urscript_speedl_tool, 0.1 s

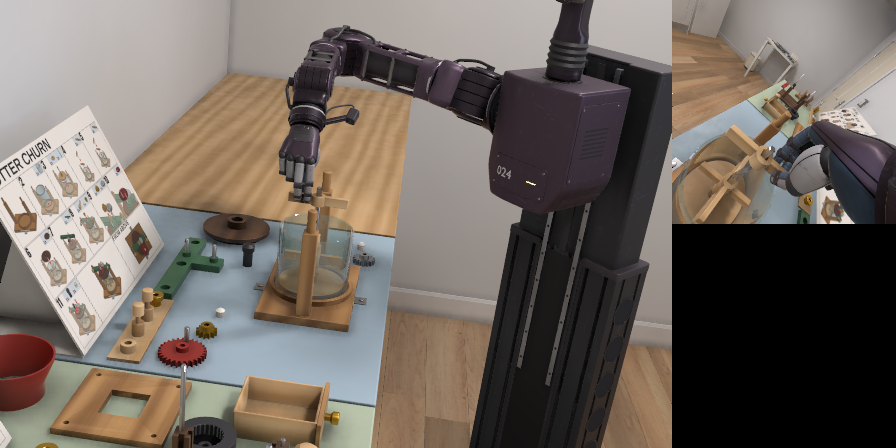R -4 520 1382, -2 99 -10, -9 -10 -99, 3, tips 12 31 104, 20 47 105, 5 47 105, -9 35 47, -18 35 43. Base. Camera 710, 4 38 92, 99 -10 0

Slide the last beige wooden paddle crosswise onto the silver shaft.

speedl(in_tool([-0.003, -0.012, 0.126, 0.00, 0.00, 0.00]), a=5)
rq_move(255)
set_thumb([0.000, 0.000, 0.000])
set_index([0.000, 0.000, 0.000])
set_middle([0.000, 0.000, 0.000])
set_ring([0.000, 0.000, 0.000])
set_little([0.000, 0.000, 0.000])
set_base([0.000, 0.000, 0.00])
